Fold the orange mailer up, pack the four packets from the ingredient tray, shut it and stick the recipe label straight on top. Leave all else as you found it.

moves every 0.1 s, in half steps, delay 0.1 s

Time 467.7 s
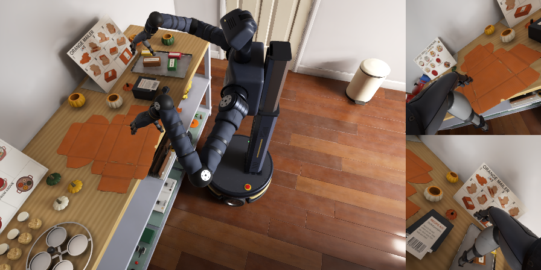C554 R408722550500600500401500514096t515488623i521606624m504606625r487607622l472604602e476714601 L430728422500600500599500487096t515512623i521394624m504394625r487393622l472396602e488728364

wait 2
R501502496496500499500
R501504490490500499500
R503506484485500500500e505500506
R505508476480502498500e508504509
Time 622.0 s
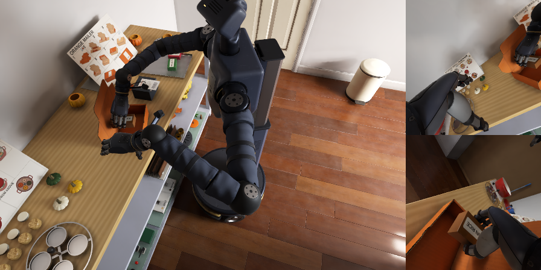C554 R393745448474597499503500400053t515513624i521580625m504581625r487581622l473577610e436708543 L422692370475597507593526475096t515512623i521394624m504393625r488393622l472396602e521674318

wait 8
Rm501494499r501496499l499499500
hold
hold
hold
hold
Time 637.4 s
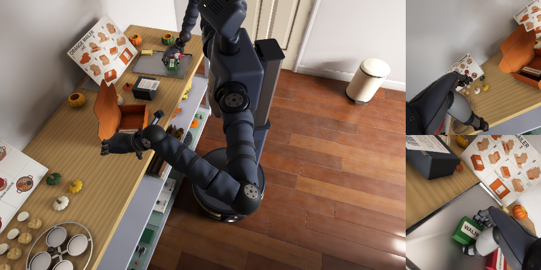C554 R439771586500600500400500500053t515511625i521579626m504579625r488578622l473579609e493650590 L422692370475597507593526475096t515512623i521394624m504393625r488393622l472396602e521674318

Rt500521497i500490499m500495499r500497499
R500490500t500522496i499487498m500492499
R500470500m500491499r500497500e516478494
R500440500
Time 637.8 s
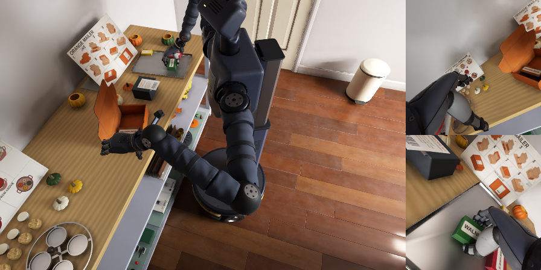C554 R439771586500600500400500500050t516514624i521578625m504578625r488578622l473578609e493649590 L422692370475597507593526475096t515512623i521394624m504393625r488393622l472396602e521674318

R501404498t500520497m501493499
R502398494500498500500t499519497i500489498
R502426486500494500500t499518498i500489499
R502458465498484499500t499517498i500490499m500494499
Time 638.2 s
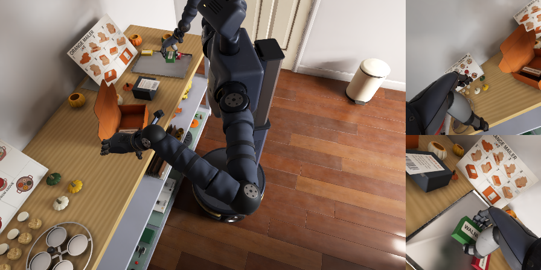C554 R439752586500600500400500500049t516514624i520578625m504578626r487577622l473577609e504636585 L422692370475597507593526475096t515512623i521394624m504393625r488393622l472396602e521674318

R500478429498466499500t500516498i500491499
R500490396500452500500t500515498i500492499m500495499
R501492373500442500500t500514498r500499500
R500494362500438500500i501493499
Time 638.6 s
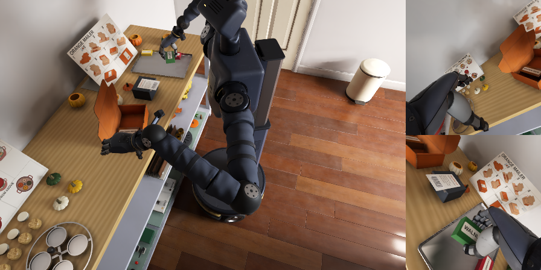C554 R439746575500600500402500481050t515513625i520578625m504577626r487577622l473577609e519643587 L422692370475597507593526474096t515512623i521394624m504393625r488393622l472396602e521674318

R500496368498442499500t500513498
R502500382498446499500t500515498e453526517
R507500387498448499500
R508502390498448499500t501517498i500492499
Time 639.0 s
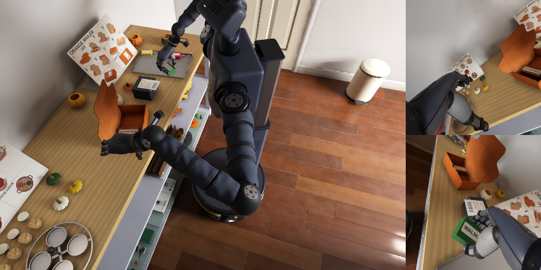C554 R440745543500600500423500436050t515513624i521578625m504577626r487577622l473577609e513650590 L422692370475597507593526475096t515512623i521394624m504393625r488393622l472396602e521674318

R504500390499448502500
R499498393499454502500
R491500397498462499500
R481500404498468499500
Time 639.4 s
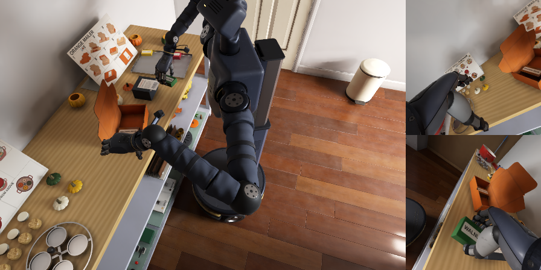C554 R441745519500600500453500412050t515513624i521578625m504577626r487577622l473577609e499664594 L422692370475597507593526475096t515512623i521394624m504393625r488393622l472396602e521674318

R468498411500470500500t501516498
R454498415500472500500
R443500418498474499500
R432500421500474500500
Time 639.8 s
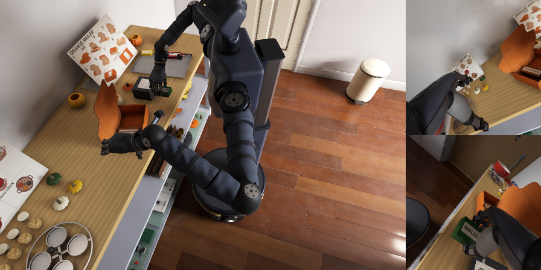C554 R435745498500600500475500403050t515513624i521578625m504577626r487577622l473577609e479688589 L422692370475597507593526475096t515512623i521394624m504393625r488393622l472396602e521674318

R421498424499476502500e399562426
R411498429499480502500
R401498435499482502500
R393500439500484500500
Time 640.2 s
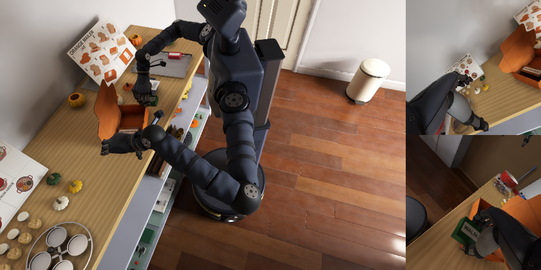C554 R417745481500600500493500400050t515513624i521578625m504577626r487577622l473577609e457703573 L422692370475597507593526475096t515512623i521394624m504393625r488393622l472396602e521674318

R384500442500490500500
R403498456499494502500
R451498481
hold
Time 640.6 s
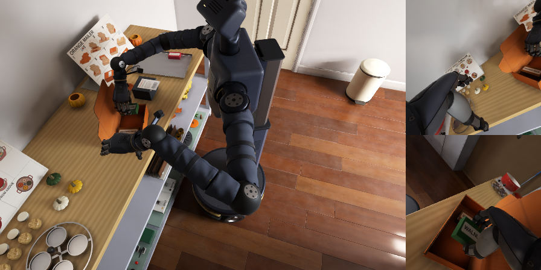C554 R394745469501600500503500400050t515513624i521578625m504577626r487577622l473577609e440706552 L422692370475597507593526475096t515512623i521394624m504393625r488393622l472396602e521674318

hold
hold
hold
hold
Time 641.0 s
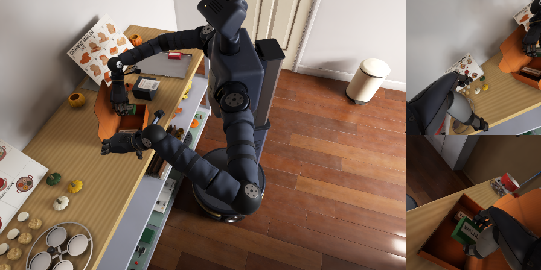C554 R393745469500600500503500400050t515513624i521578625m504577626r487577622l473577609e440706551 L422692370475597507593526475096t515512623i521394624m504393625r488393622l472396602e521674318

R496502499
hold
R500500500
hold
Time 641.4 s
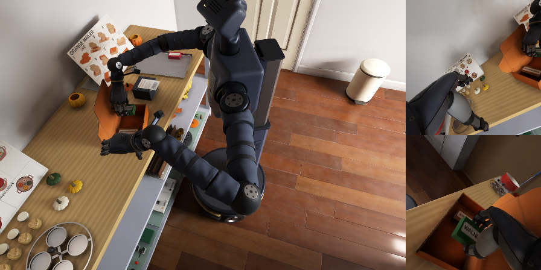C554 R392745468500600500503500400050t515513624i521578625m504577626r487577622l473577609e440706551 L422692370475597507593526475096t515512623i521394624m504393625r488393622l472396602e521674318

hold
hold
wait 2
R500522500
R500548500
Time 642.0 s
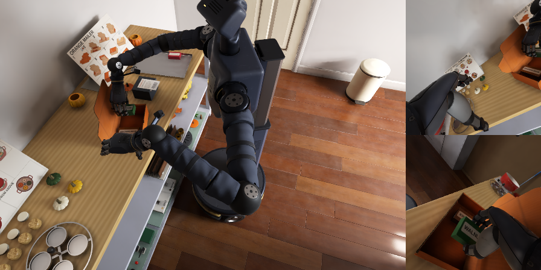C554 R392745468500600500503500400050t515513624i521578625m504577626r487577622l473577609e440706551 L422692370475597507593526475096t515512623i521394624m504393625r488393622l472396602e521674318

R500560500
R500560500t502516498i499492499m499494498r501498499e507518496
R500562500e507518496
R500560500
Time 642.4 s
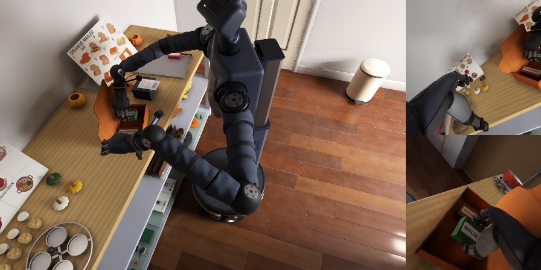C554 R392758468500600500503500400050t516513624i521578625m504577626r488577622l473577609e441711550 L422692370475597507593526475096t515512623i521394624m504393625r488393622l472396602e521674318

R502550501t500517498i500491499
R502538501t500518498
R500526500
R500518500
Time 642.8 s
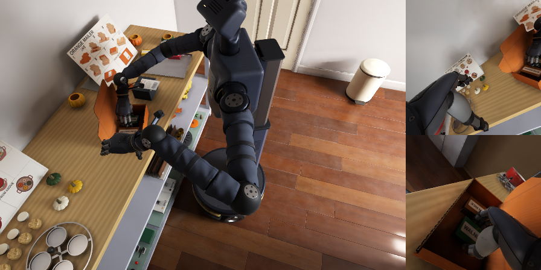C554 R392769468500600500503500400050t516513624i520578625m503577625r488576621l473577609e443715549 L422692370475597507593526475096t515512623i521394624m504393625r488393622l472396602e521675318

hold
R501510498t499517498
hold
hold
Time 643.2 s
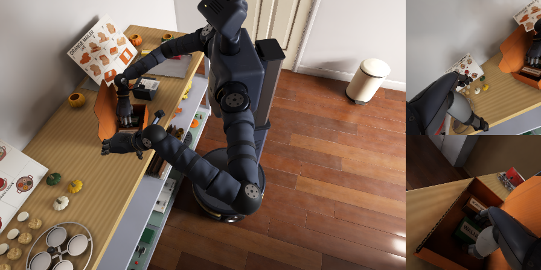C554 R392770468499600499502500400050t516512624i520577625m503576625r488576621l473577609e443716548 L422692370475597507593526475096t515512623i521394624m504393625r488393622l472396602e521674318

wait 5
Rt498517498i501492499m501496499r499500501
hold
hold
Rr500498499
hold
hold
R502510501
Rt498515498i500493499r500499500
Rt499506500i500497500m500498500
Rt500499500i500501500m500501500r500501500l500501500
Rt500498500i500502500m500502500r500502500l500502500
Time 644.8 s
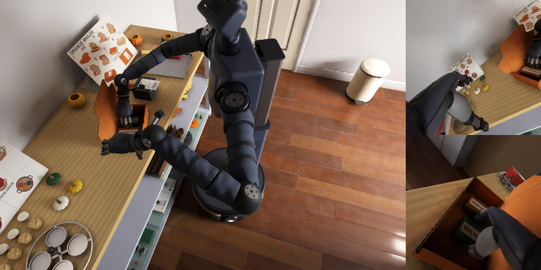C554 R392770468499600500502500400050t516512624i521577625m504577625r487576621l473577609e443716548 L422692370475597507593526475096t515512623i521394624m504393625r488393622l472396602e521675318

Rt500497500i500503500m500503500r500504500l500504500
Rt500497500i500504500m500504500r500504500l500505500
Rt500494500i500508500m500510500r500510500l500510500
Rt499496500m500511501
